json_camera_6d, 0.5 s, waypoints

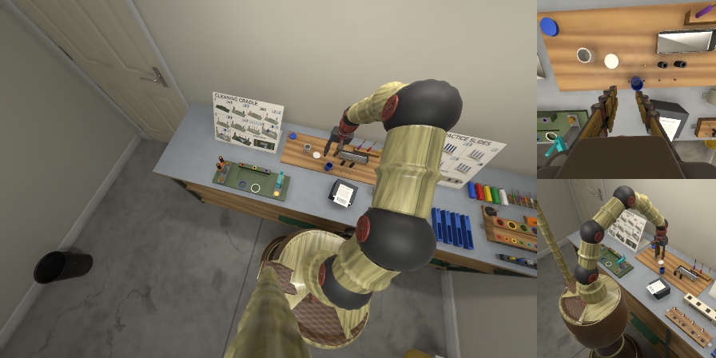R 337 -144 970, -2 39 92, 96 26 -9, 37. Base. Camera 1016, 0 -39 -92
{"arm": {"position": [0.337, -0.144, 0.970], "rotation": [0.271, -0.884, 0.380, 0.963, 0.255, -0.092], "gripper": 0.037}, "base": [0.000, 0.000, 0.000]}

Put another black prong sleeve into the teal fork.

{"arm": {"position": [0.456, -0.137, 1.020], "rotation": [0.271, -0.886, 0.377, 0.962, 0.253, -0.099], "gripper": 0.038}, "base": [0.000, 0.000, 0.000]}
